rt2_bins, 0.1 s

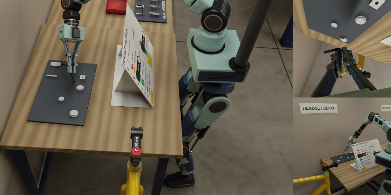R 620 81 145, -2 75 -66, -82 -39 -42, 5. Base. Camera 427 1128 1167, -9 -65 -75, -100 5 8

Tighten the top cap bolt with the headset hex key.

0 118 142 135 119 116 150 255 128 128 128
